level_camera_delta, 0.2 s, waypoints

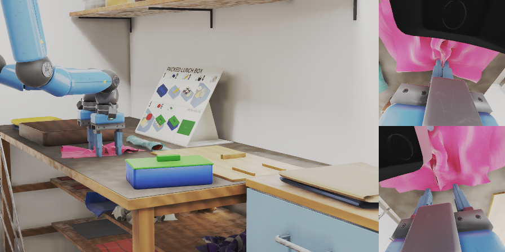R -257 330 1915, 0 100 0, 89 0 46, 54. L -320 330 2027, 0 100 0, -91 0 -42, 6. Base. Camera 344, 0 13 99, 100 1 0

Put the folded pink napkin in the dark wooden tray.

R500503500500501500503 L500501500499499500501 B500500500
